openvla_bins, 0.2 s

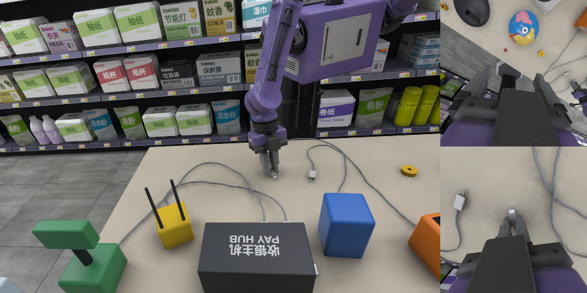R 146 66 692, 18 90 40, -95 27 -18, 15. L 628 -233 478, 12 82 57, -93 29 -22, 94. Base. Camera 478, -12 -82 -57

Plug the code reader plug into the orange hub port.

123 118 116 128 129 128 1 128 128 128 128 128 128 255 128 128 128
